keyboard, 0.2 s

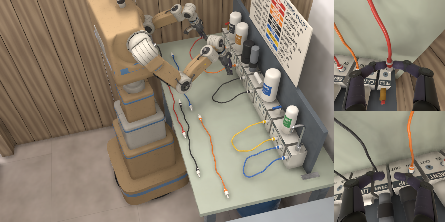R 261 1324 1470, 41 91 10, 6 -14 99, 18, tips 0 -17 130, 0 17 131. L 134 1332 1781, 38 91 16, -45 3 89, 9, tips 0 14 130, 0 -12 130. Base. Camera 1428, -5 74 67, 100 7 0

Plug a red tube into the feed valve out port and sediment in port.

R> s1 x1 L> s1 x9 B -1 -2 -5.3
